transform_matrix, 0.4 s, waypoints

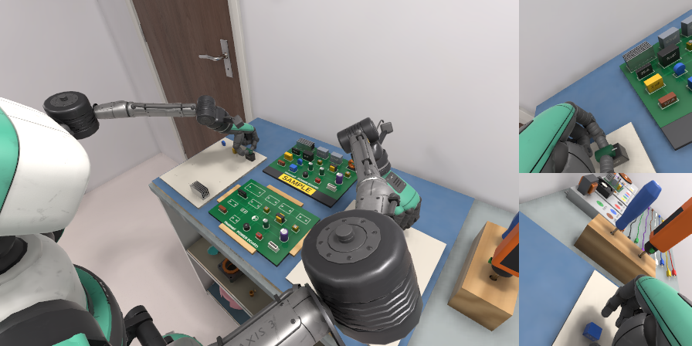R 670 -269 60, 0 0 -100, 0 -100 0, 21, tips 15 21 124, 15 71 125, 7 44 74, -10 40 66, -21 39 59. L 672 200 44, -1 -12 -99, -100 -5 2, 0, tips 18 -35 106, 19 -53 108, 6 -44 64, -10 -42 57, -22 -41 53. Base. Camera 219 -349 551, 51 57 -64, 69 -72 -10
right matrix: 1.000 0.001 0.002 0.670 0.001 -1.000 -0.003 -0.269 0.002 0.003 -1.000 0.060; gripper: 0.021; thumb: 0.015 0.021 0.124; index: 0.015 0.071 0.125; middle: 0.007 0.044 0.074; ring: -0.010 0.040 0.066; little: -0.021 0.039 0.059
left matrix: 0.056 -0.998 -0.010 0.672 -0.992 -0.055 -0.116 0.200 0.115 0.016 -0.993 0.044; gripper: 0.000; thumb: 0.018 -0.035 0.106; index: 0.019 -0.053 0.108; middle: 0.006 -0.044 0.064; ring: -0.010 -0.042 0.057; little: -0.022 -0.041 0.053
base: 0.000 0.000 0.000

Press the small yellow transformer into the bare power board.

right matrix: 1.000 0.001 0.002 0.671 0.001 -1.000 -0.003 -0.269 0.002 0.003 -1.000 0.060; thumb: 0.015 0.022 0.124; ring: -0.010 0.040 0.065
left matrix: 0.057 -0.998 -0.011 0.672 -0.992 -0.055 -0.116 0.200 0.115 0.018 -0.993 0.042; gripper: 0.016; thumb: 0.017 -0.025 0.106; index: 0.017 -0.068 0.108; middle: 0.007 -0.044 0.073; ring: -0.010 -0.040 0.066; little: -0.021 -0.039 0.059
